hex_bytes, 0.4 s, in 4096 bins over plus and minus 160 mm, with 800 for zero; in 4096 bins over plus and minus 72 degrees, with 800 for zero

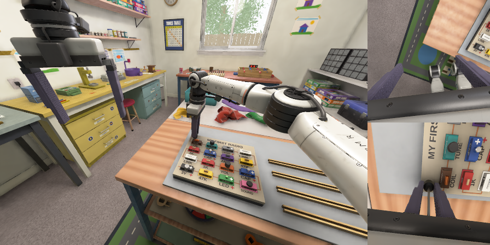R 57 369 492, 0 100 0, -38 0 -92, 24. L -236 153 284, 0 100 0, 97 0 22, 128. Base. Camera 430, 0 53 85, 100 0 0

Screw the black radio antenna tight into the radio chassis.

7FD7FD803801800911D71800800800800800800000800800800
